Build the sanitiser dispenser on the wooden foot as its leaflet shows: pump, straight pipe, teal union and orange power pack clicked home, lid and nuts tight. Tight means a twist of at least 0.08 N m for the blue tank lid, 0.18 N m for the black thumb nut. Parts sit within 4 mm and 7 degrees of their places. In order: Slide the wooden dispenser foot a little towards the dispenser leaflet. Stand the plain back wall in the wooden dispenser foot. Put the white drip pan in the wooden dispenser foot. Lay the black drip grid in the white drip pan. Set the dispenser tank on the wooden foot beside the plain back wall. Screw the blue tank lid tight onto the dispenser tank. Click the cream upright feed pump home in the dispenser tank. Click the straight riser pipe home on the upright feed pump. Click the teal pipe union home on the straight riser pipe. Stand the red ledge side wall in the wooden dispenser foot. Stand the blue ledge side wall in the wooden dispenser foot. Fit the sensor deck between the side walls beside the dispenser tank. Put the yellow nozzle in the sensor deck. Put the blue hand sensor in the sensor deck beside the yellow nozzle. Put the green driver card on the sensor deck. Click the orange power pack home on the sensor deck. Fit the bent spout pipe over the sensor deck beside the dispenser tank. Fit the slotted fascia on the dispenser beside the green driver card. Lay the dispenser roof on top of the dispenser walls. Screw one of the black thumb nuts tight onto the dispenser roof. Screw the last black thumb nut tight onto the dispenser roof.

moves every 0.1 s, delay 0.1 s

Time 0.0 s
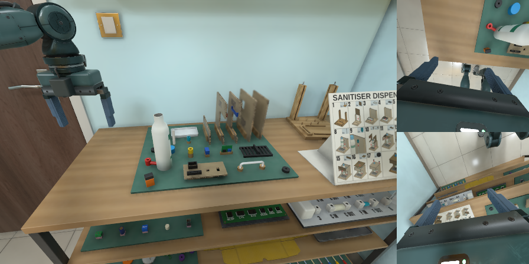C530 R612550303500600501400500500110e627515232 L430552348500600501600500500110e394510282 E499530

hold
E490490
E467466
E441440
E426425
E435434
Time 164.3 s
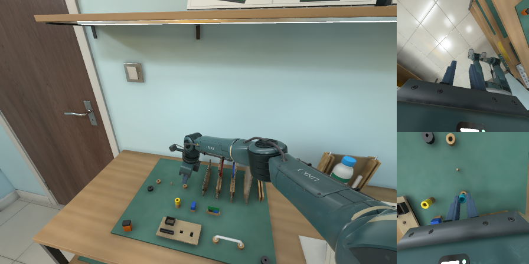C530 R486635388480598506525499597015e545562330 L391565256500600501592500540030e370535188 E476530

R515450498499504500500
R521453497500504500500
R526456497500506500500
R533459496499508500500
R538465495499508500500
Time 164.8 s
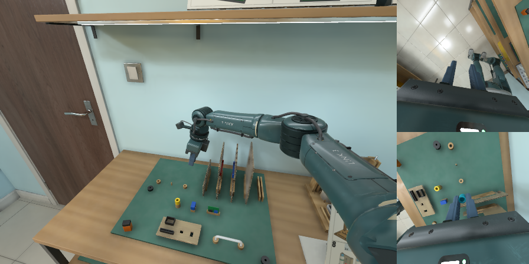C530 R499610387480598508535499594015e564549331 L391565256500600501592500540030e370535188 E476530

R543470495500509500500
R546476495500510500500
R548482494499511500500e540490484
R551486494499512500500e539492482
R552491494500512500500e537494480
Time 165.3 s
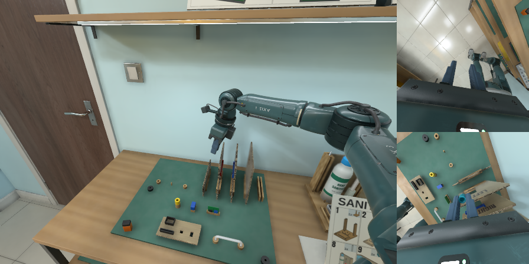C530 R524598383482598512552500585015e586544323 L391566256500600501592500540030e370536188 E476530

R553493494500512500500
R552494494499511500500
R553494494499511499500
R553495493500512499500
R553495493500512500500
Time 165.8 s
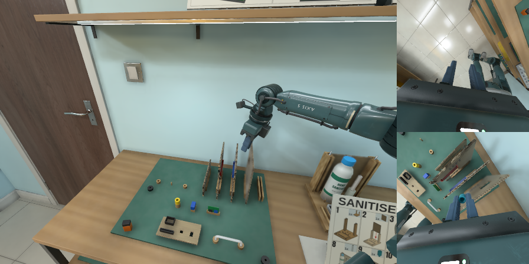C530 R550594380485598515568500573015e604543310 L391565256500600501592500540030e370535188 E476530

R553495493500512500500
R553495494500512500500
R552495494500512500500
R552494494500511499500
R554495494500511499500
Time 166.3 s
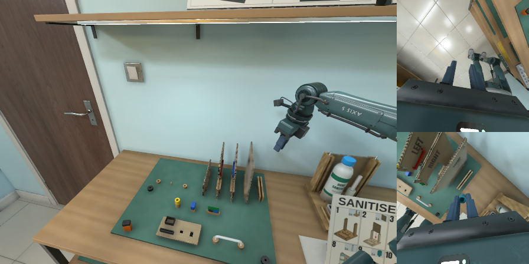C530 R578591376488598518583500556015e615544296 L391565256500600501592500540030e370535188 E476530

R553495494500510500500
R553496494500509500500
R553496493499508500500
R552497493500508500500
R552497493500507499500
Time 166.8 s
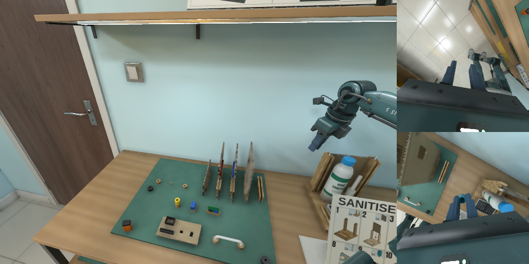C530 R610589372491598520592500539015e620546287 L391565256500600501592500540030e370535188 E476530

R552498494500506499500
R553498494500505500500
R553500493
R552504493500502499500
R546517494
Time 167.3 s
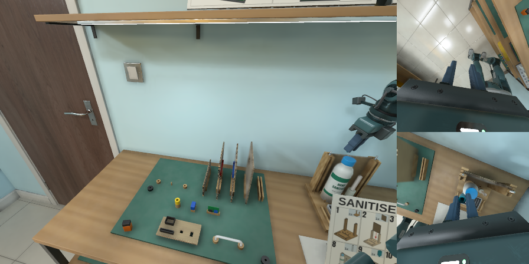C530 R639589367493598520595501532015e620546286 L391565256500600501592500540030e370535188 E476530

R538530496
R526541498
R516544499
R507534499
R503521499500501500500
